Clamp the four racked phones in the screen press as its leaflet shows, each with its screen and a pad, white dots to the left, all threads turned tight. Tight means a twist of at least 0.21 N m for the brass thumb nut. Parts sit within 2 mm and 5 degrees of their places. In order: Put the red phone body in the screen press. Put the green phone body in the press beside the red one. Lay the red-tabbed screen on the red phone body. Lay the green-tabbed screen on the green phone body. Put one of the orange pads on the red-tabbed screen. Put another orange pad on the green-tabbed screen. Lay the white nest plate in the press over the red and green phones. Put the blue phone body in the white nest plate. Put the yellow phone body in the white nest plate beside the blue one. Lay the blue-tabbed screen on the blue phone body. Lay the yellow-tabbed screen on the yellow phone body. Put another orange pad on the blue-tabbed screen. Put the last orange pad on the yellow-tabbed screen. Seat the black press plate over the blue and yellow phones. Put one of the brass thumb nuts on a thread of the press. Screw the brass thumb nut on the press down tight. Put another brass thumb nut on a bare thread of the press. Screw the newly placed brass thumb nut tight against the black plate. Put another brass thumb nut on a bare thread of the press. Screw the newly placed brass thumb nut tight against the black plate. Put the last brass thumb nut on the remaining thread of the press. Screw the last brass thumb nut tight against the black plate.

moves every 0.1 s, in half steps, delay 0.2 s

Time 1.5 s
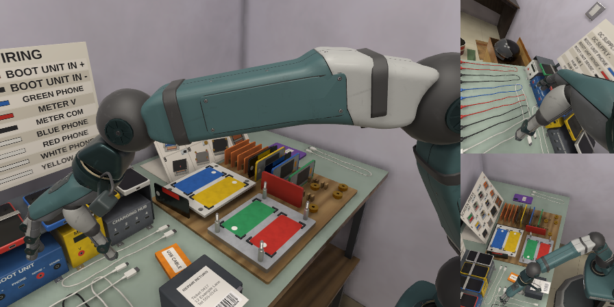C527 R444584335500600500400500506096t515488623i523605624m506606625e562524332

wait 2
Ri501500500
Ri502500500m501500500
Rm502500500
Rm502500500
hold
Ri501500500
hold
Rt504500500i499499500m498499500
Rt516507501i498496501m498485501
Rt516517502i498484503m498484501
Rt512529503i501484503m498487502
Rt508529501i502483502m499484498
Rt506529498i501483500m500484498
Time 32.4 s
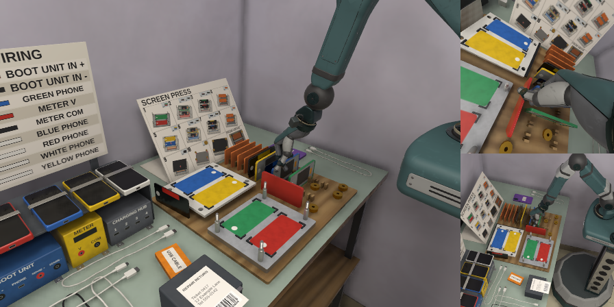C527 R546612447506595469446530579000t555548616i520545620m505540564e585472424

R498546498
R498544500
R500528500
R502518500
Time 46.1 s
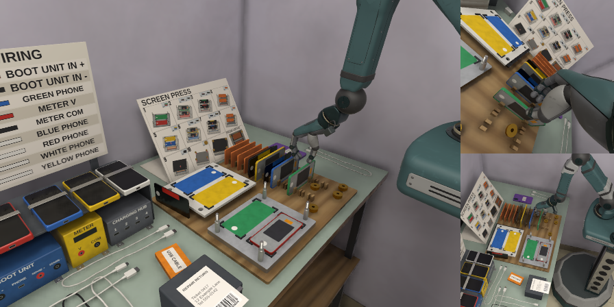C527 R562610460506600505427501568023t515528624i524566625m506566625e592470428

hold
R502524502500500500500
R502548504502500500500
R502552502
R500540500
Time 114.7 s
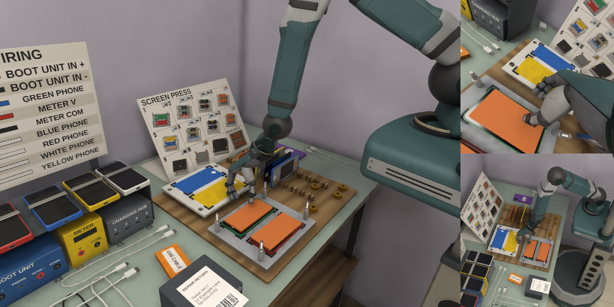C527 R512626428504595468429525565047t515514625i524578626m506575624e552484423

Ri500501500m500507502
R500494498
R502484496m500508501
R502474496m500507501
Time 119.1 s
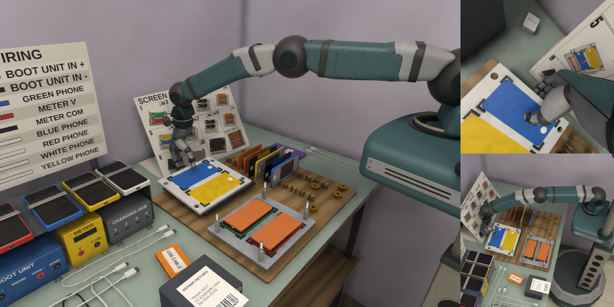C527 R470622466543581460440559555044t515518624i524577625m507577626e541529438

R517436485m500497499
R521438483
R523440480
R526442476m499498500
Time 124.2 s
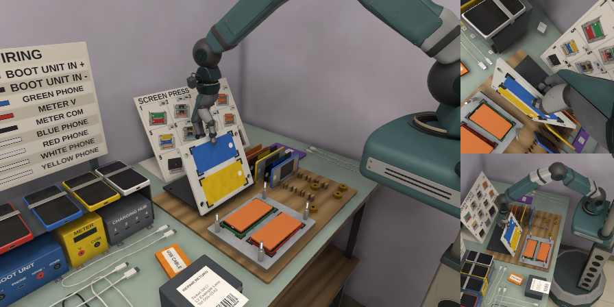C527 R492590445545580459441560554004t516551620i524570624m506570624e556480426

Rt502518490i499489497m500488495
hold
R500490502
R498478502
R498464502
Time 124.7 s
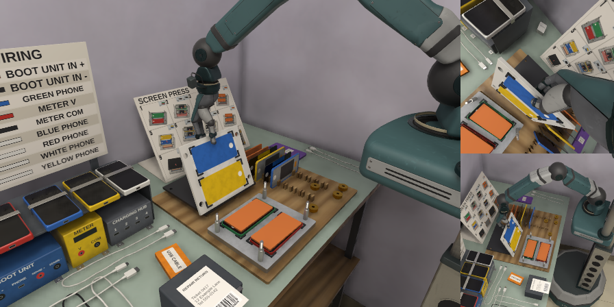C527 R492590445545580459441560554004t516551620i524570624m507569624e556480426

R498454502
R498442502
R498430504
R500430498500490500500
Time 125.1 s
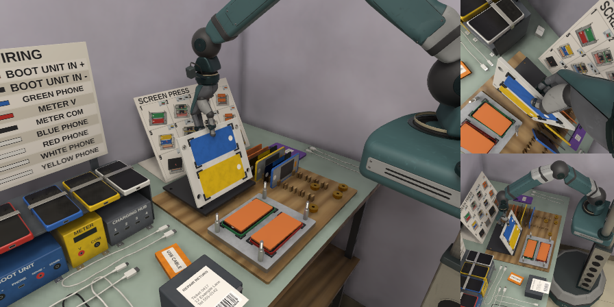C527 R492582446544580460441560554004t516550621i524570624m507569624e558478425

R503438490500474500500
R509456481500456498500
R514478475500442498500
R518494471500436498500
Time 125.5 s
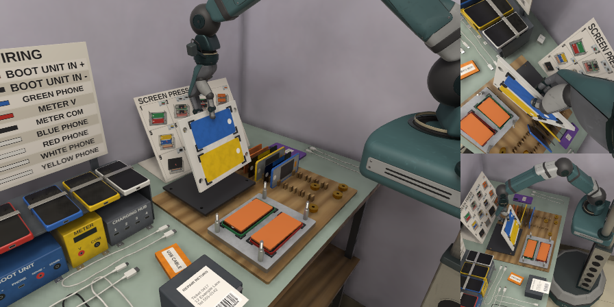C527 R492569445549580465435560546004t516550621i524570624m507569624e562473423

R518498471500434500500
R520498469500434500500
R520496471500434498500
R520498469500434498500
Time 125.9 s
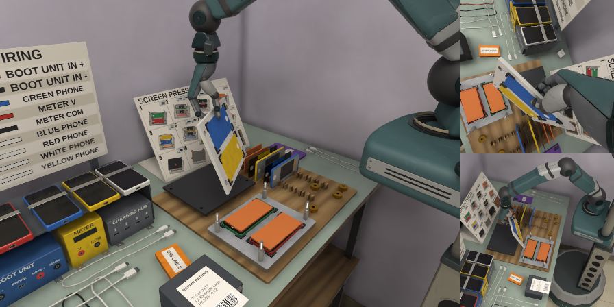C527 R496568440559580491421560512004t516550621i524570624m507569624e564470420

R520498471500432500500
R522498470500432500500
R524496470500434498500
R524496468500434498500
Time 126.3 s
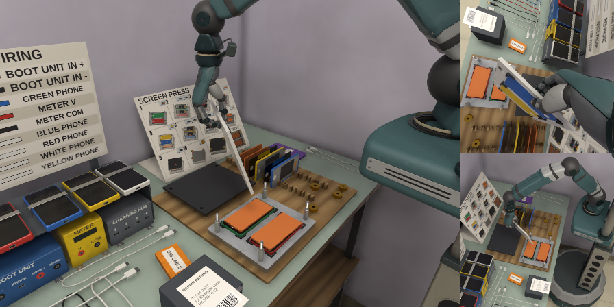C527 R500568435556580520424560474004t516550621i524570624m507569624e566467415

R524498470500432498500
R526498470500432500500
R526496472500434500500
R526496472500434500500
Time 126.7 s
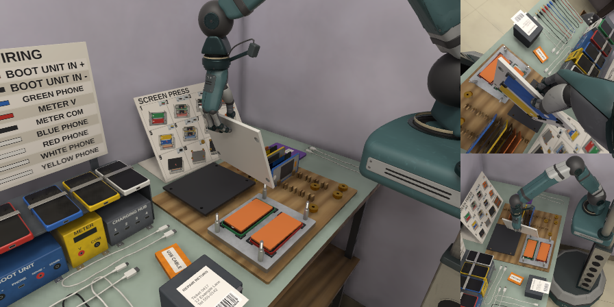C527 R505568430541580544446560441004t516550621i524570624m507569624e570464411

R524498474500434498500
R526498474500434498500
R526498474500434500500
R526496474500434500500
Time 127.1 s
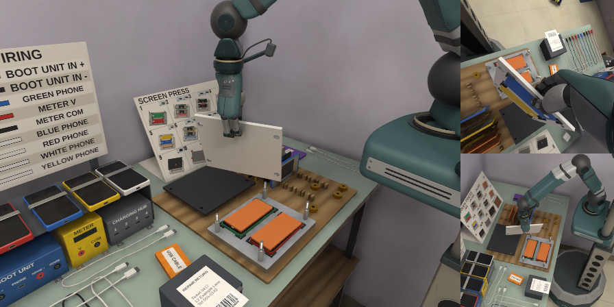C527 R509568425516580558479560423004t517550621i524570624m507569624e575460407

R528496476500434498500
R527498478500436498500
R527498478500436500500
R527498478500436500500
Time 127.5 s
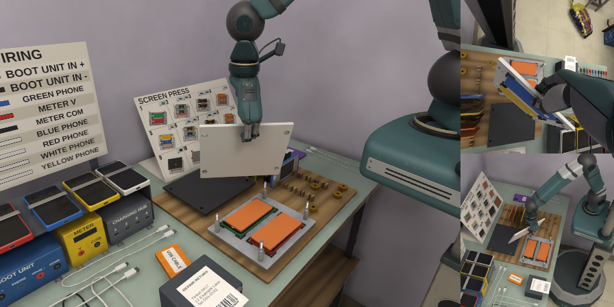C527 R513568420487580559517560422004t516550621i524570624m507569624e582457404

R527498478500436500500
R525504480500444500500
R519514485500456500500
R511516491500470500500
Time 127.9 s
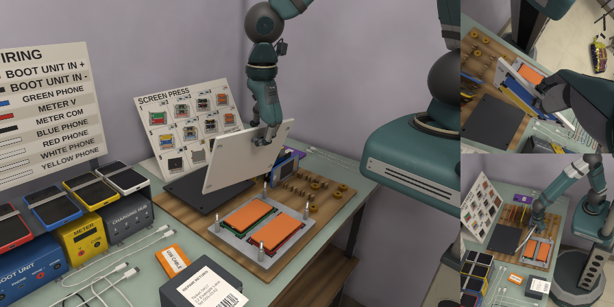C527 R518569415462580547550560438004t517550621i524570624m507569624e588454402

R506508496
hold
hold
hold
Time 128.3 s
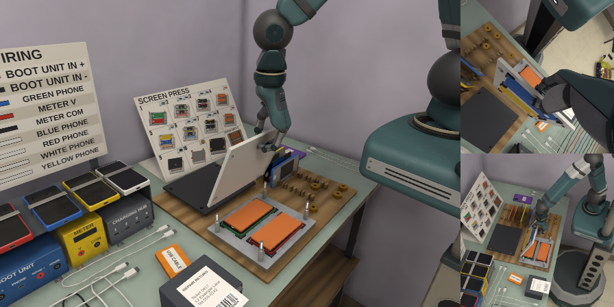C527 R519572413455580540560560448004t517550621i524570624m507569624e589453402

R506516500500500500500
R512532497
R514536493
R513526489
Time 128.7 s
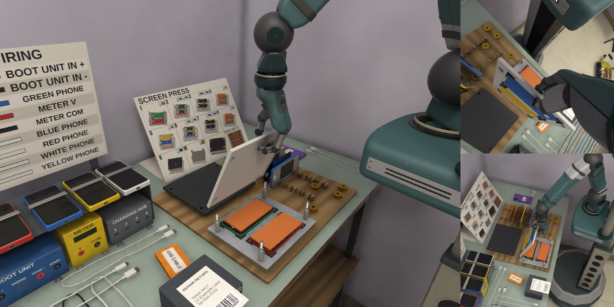C527 R520574413455580540560560447004t517550621i524570624m507569624e589453402

R523524480
R536524469
R542528463
R540532463
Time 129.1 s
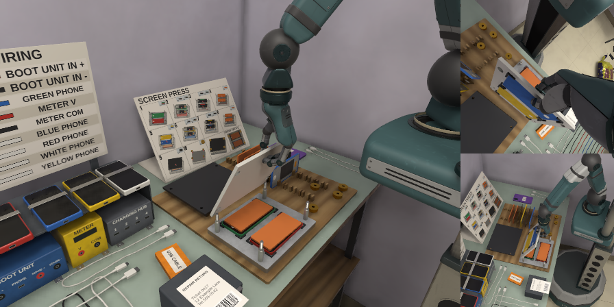C527 R524581410455580540560560447003t516551620i524570624m507569624e586455401

R538538465
R536540467t502516492i498488497m499487496
R532544472
R530546474t502514493m499486495
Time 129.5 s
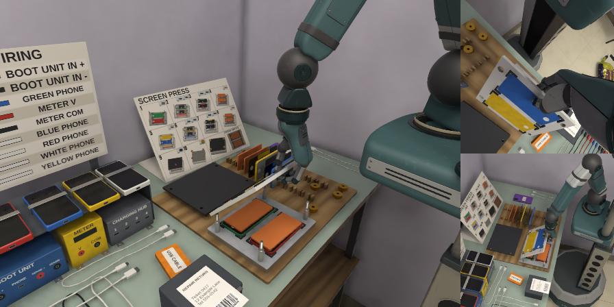C527 R532588402455580540560560447002t516553619i524570624m507570625e585455398

R526550476
R523546480t502512494m499485494
R515530487
hold
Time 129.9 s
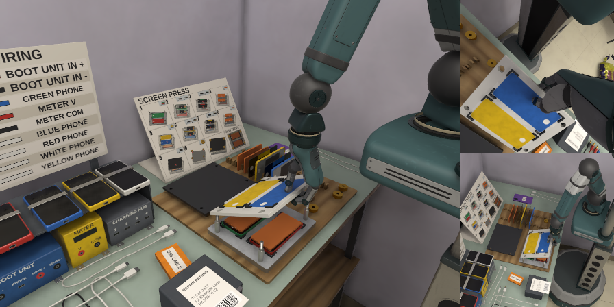C527 R537598397454580540560560447001t516554619i523571625m506570626e579458395

hold
hold
R496502504
R493504509502498496500
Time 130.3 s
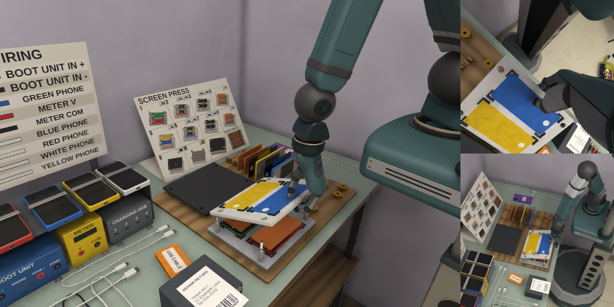C527 R538601396454579540559561447002t516553620i523571625m506569626e576460394

R491504511
R491506511
R493506509
R494504506
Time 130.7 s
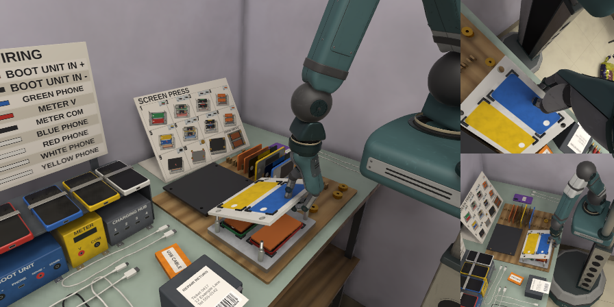C527 R537601398454579539560561448002t516553620i523572625m506569626e575460394

hold
hold
hold
R502498500t501507497i500494499m500493497
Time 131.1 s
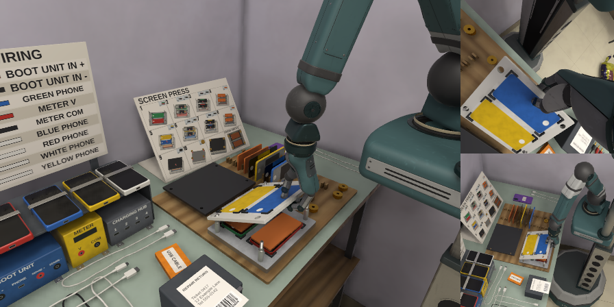C527 R535603399454580539560560448002t516552620i523570625m506568626e573461395

Rt500501500i500501500m500501500
Rt500498500i500502500m500502500
Rt500496500i500504500m500504500
R502498500500500500500t500482501i500509500m500509499
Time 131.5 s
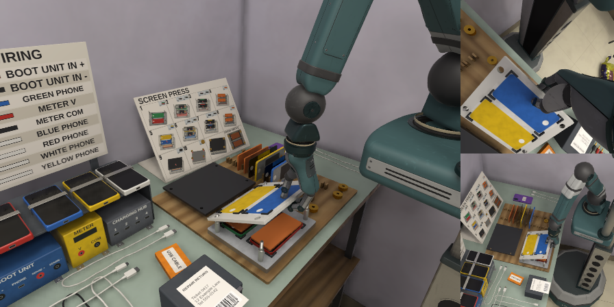C527 R535603399454580539560560448004t516552621i523572625m506570626e573462395

Rt499475503i500511500
Rt499478503i500510500m500506498
Rt499486502i501506500
Rt500493501m500499499
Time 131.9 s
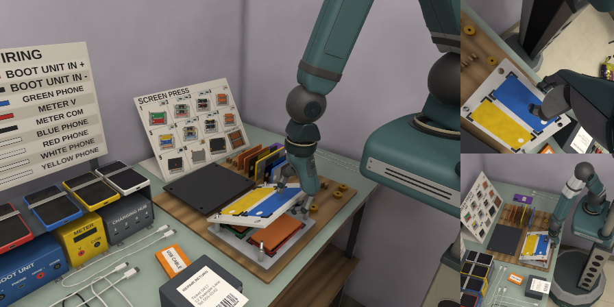C527 R536603399454580539560560448034t515532623i523583625m506581626e573462395

R500500498i500498500m500497499
Rt500498500i500497500m500495499
R500498500i500497500m500494499
R504504498500500498500i500497500m500494499
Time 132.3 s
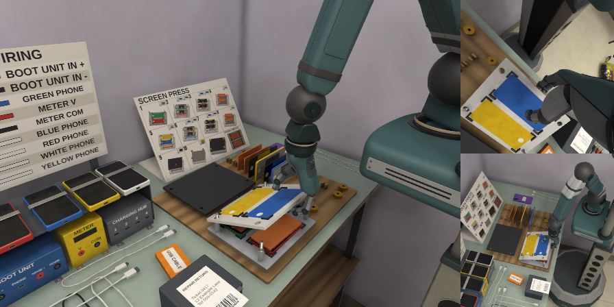C527 R536603399454580539560560448047t515523624i524586625m506583625e573462395

R508516493502504496500m500493499
R509528489501506492500
R507532489501506492500i500497500
R507532491501506490500i500495500m500496499
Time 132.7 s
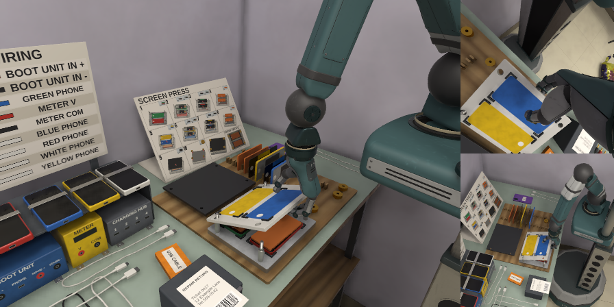C527 R537605398457581540561559447044t515522624i524583625m506579625e571463394

R508532493501508490500i500492500m500497500
R506532494501506492500i500493500
R504528496501506492500i500493500
R502524498501504492500i500494500m501500500
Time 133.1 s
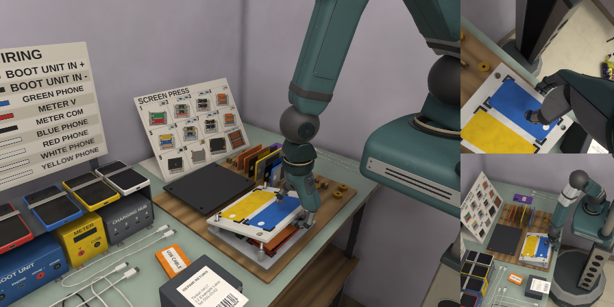C527 R538612396465583544562556445040t515522624i524578625m506576625e564468392

R500524498502504494500i500494500m500502500
R500524498502504494500i499494500m500499501
R500524500502506494500m500497500
R498524500502506494500i499494499m500496500
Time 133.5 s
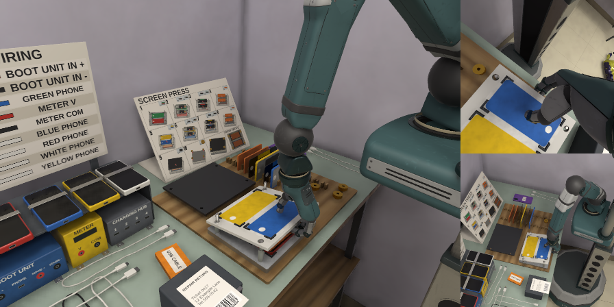C527 R539618395470584546563553443039t515522624i524575626m507576625e558474390

R498524500502504494500
R498522500501504492500
R500520500502504494500
R504514496502504496500
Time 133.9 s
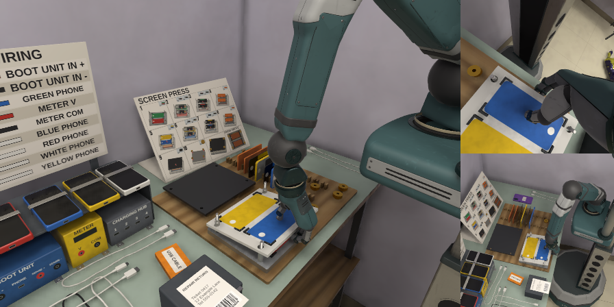C527 R539623395476584548563551442035t515522624i524571625m507572625e554479388

R507506491502502496500
R511500489502502496500i500499499
R513496489502502498500
R511482491
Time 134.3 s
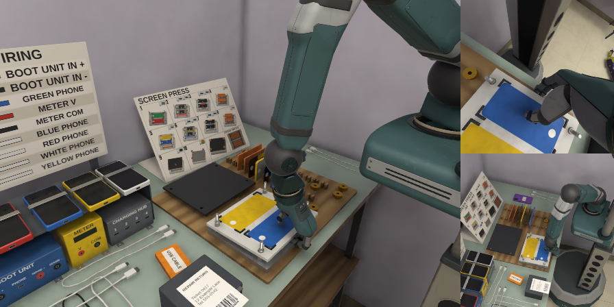C527 R540626394480584550564550441035t515522624i523570625m507572625e551482387

R508456495i500500501
R504438500i500502501
R500428502
R498442502
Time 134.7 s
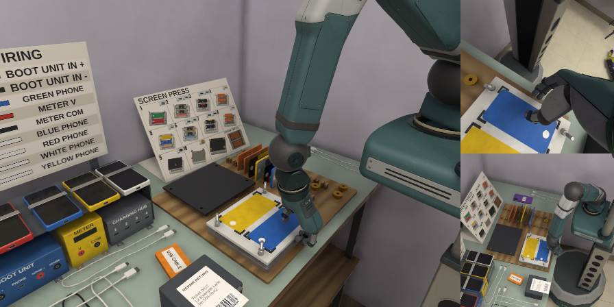C527 R542620392481584551564550441035t515522624i524571625m507572625e555479385

hold
R500494500
hold
hold
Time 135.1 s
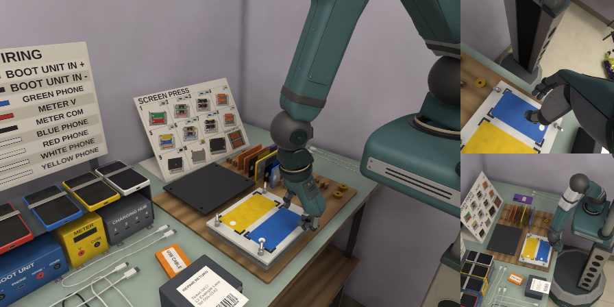C527 R542610392481584551564550441035t515522624i524572625m507572625e562470388

B496500500
B483500500
B467500500
B457500500
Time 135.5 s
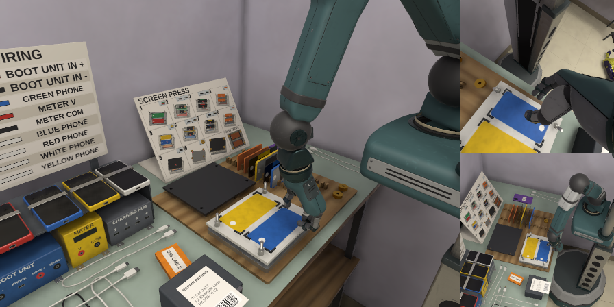C527 R543610392481584551564550441035t515522624i524572625m507572625e563470387

R504498494 B456500500
B464500499
B479500499
hold
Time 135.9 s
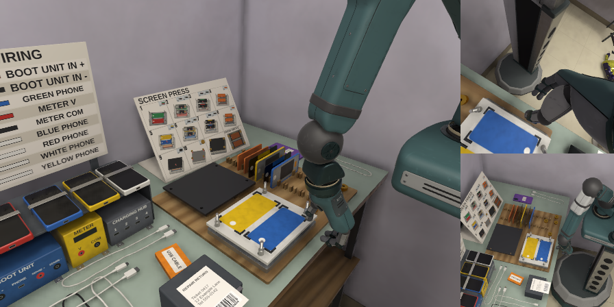C527 R554610378481584551564550441035t515522624i524572625m507572625e572470375

hold
hold
hold
R500500524503526508500t500501500i500498500m500498500
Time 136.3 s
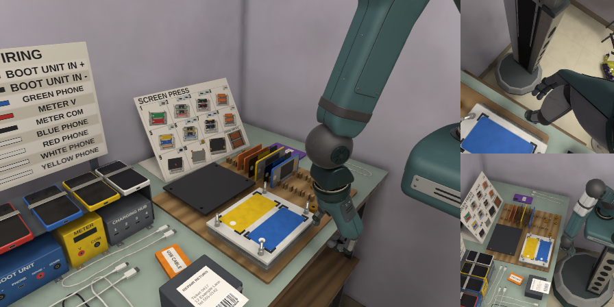C527 R555610376481584551564550441035t515522624i524572625m507572625e576470371

R496500554503552516500t500504500i500495500m500495500
R492500581504576522500
R492500591506588526500t500503500i500495500m500495500
R492498595506596528500t500503500i500496500m500496500
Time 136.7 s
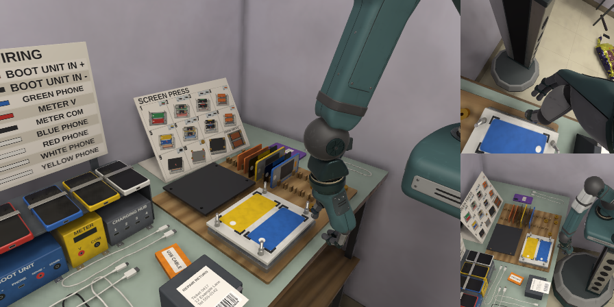C527 R555610384488582556544555429030t515524624i524569625m507569625e576470376

R491498597504596528500t500503500m500497500
R491498599504596528500t500503500
R491498601502596528500t500501500i500498500m500499500
R491496603502596528500t501507499i500496499m500496499
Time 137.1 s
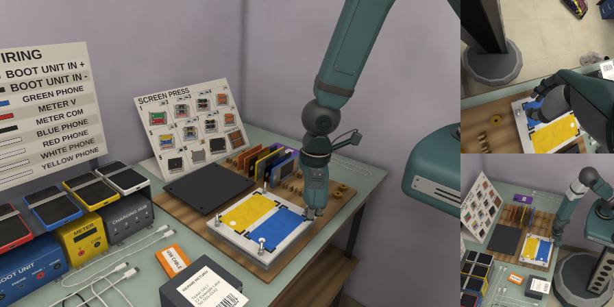C527 R554610404513580559479560423022t515527624i524564625m507565625e578468390

R493496605500594530500t500502500i500499500m500499500
R495496607500590530500t500506499i500498499m500497499
R495496609500588530500t499498501i500502501m500502501
R497496608500586532500
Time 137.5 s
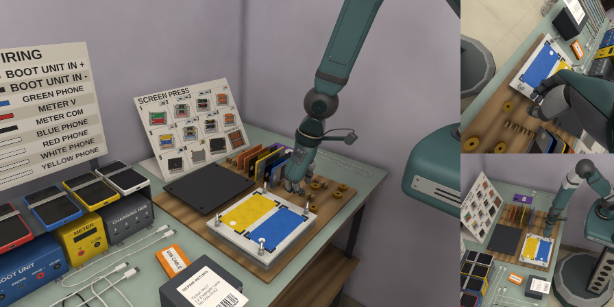C527 R553610424532585543425550457015t516531624i524562625m507562625e582467404

R500498610498584534500t500497501
R501498608498582536500i500501500
R501498608499578538500
R503496604499574538500
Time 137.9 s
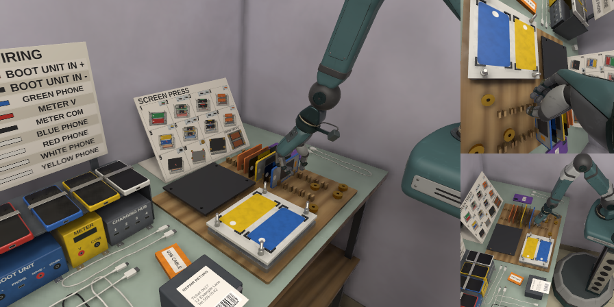C527 R552610445532593520405530511018t515530625i524563626m507564626e586468415

R505498598498568536500
R504498582500554532500
R504500562500540526500
R502500536501522514500
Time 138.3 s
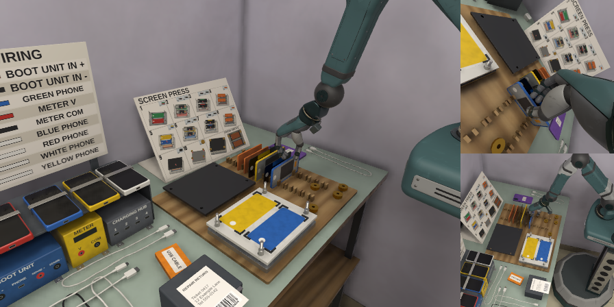C527 R551609464513599506419507558019t515530625i524564626m507564626e590471425

hold
hold
R502500500
hold
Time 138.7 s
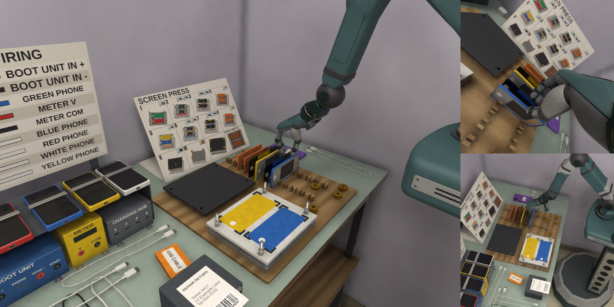C527 R551609470505600505427500568019t515530625i524564626m507564626e591473429

hold
hold
R500502500
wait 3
R500524500
R500546500
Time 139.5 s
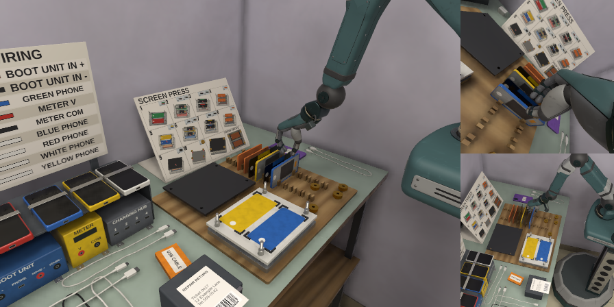C527 R551610470505600505427500568019t515530625i524564626m507564626e591473430

R500550500
R500538500
R500520498
hold
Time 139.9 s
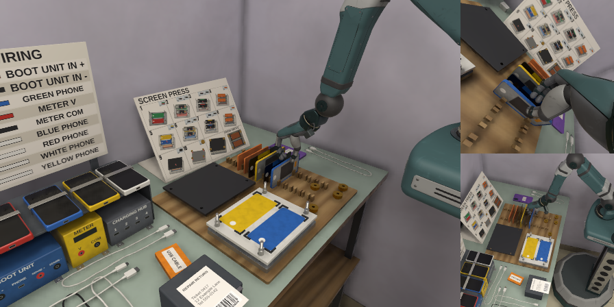C527 R551617470505600505427501568019t515530625i524564626m507564626e588479433

R500502500
hold
Rt500506500i500494500m500495500
hold
Rt500506500i500494500m500495500
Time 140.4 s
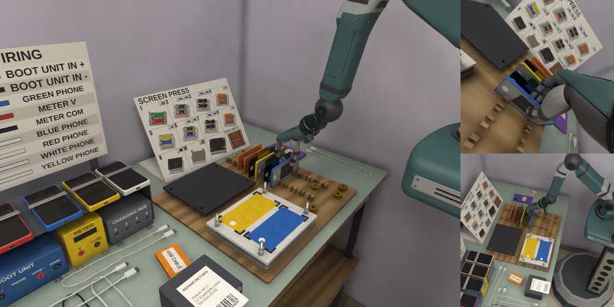C527 R551619470505600505427500568019t515530625i524564626m507564625e587481435

Rt500505500i500493500m500495500
Rt500505500i500494500m500495500
Rt500505500i500494500m500494500
Rt500502500i500497499m500497500
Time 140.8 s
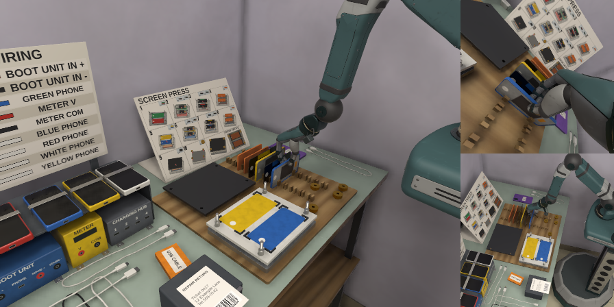C527 R551619470505600505427500568006t515537625i524557626m507558626e587481435

Rt500506498i499495498m500498499
Rt501511496i498494498m499497498
Rt501514495i498493497m499496497
R500496500
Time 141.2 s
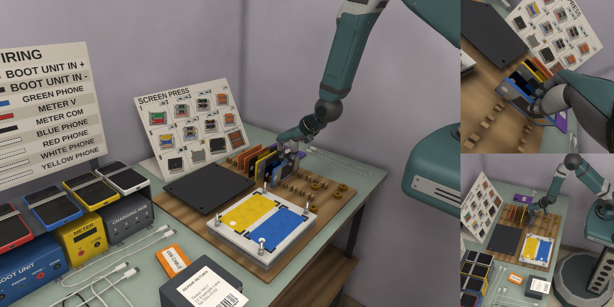C527 R551619470505600505427500568002t515537626i524554626m507554626e587481435

R500478500t501511496
R500454498
R497426488496500498500
R490412473490498497500
